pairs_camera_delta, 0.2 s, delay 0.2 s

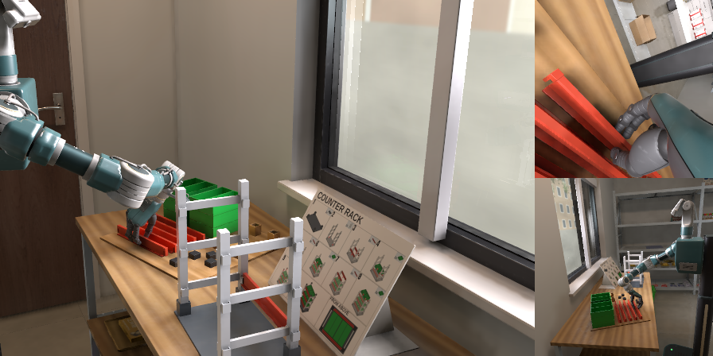R -396 188 1857, -18 78 59, -69 33 -65, 18, tips 15 30 124, 24 63 125, 7 63 125, -10 40 66, -22 39 60. Base. Camera 776, 2 -95 -30

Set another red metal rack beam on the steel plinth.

position x=+0 y=+1 z=+1 rotation rx=+0.1 ry=+0.0 rz=-0.1 grip=-7 thumb thumb_x=+0 thumb_y=+4 thumb_z=+0 index index_x=+0 index_y=-4 index_z=+0 middle middle_x=+0 middle_y=-5 middle_z=+0 ring ring_x=+0 ring_y=+0 ring_z=-1 little little_x=+0 little_y=+0 little_z=+0
